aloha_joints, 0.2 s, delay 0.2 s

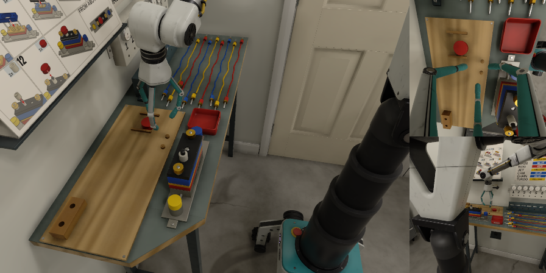R joints 90 24 -114 97 82 -66 -77, 593 -46 93, 8 -1 -100, -89 45 -8, 59, tips 0 -36 199, 31 18 199, -31 18 199. Torso joints 504. Base. Camera 317 540 663, 16 -68 -72, -98 -21 -3
[1.574, 0.411, -1.987, 1.701, 1.425, -1.154, -1.340, 0.34, 0.000, -0.036, 0.199, 0.031, 0.018, 0.199, -0.031, 0.018, 0.199, 0.504, 0.000, 0.000, 0.000]

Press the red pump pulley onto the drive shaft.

[1.490, 0.408, -1.999, 1.488, 1.474, -1.103, -1.816, 0.34, 0.000, -0.036, 0.199, 0.031, 0.018, 0.199, -0.031, 0.018, 0.199, 0.504, 0.000, 0.000, 0.000]
